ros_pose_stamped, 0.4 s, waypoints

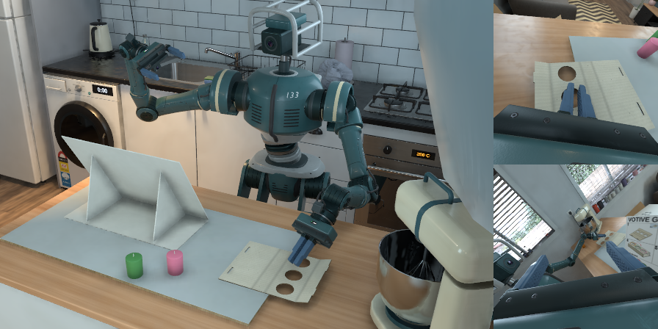R 323 -303 443, 39 92 -11, 81 -39 -43, 110. L 679 241 59, 73 -33 -60, -42 -91 -1, 9. Base. Camera 1805 515 869, -85 -31 -42, -35 94 1
right_pose: {position: {x: 0.3229, y: -0.3029, z: 0.4430}, orientation: {x: -0.696, y: -0.262, z: -0.460, w: 0.485}}
right_gripper: {position: 0.1100}
left_pose: {position: {x: 0.6785, y: 0.2407, z: 0.0592}, orientation: {x: 0.874, y: -0.194, z: 0.436, w: 0.093}}
left_gripper: {position: 0.0089}
base: {forward: 0.0000, left: 0.0000, turn_left: 0.000}

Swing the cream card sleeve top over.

right_pose: {position: {x: 0.3225, y: -0.3030, z: 0.4429}, orientation: {x: -0.696, y: -0.262, z: -0.460, w: 0.485}}
left_pose: {position: {x: 0.6779, y: 0.2404, z: 0.0515}, orientation: {x: 0.873, y: -0.193, z: 0.437, w: 0.093}}
left_gripper: {position: 0.0095}
base: {forward: -0.0001, left: 0.0001, turn_left: 0.000}
